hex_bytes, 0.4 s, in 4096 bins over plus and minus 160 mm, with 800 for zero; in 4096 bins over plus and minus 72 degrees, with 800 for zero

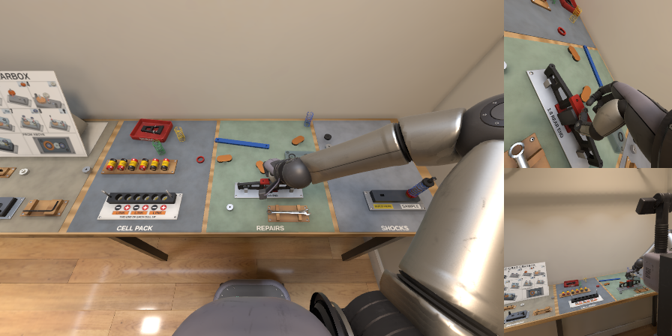R 57 550 324, 0 100 -1, -35 1 94, 8, tips 14 25 91, 15 54 92, 5 37 62, -8 34 56. Base. Head 0 56. Camera 619, 0 83 56, 100 0 0

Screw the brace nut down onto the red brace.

81080E7F88037FA2D8E73800800800800800800800800800800800800800800800800800
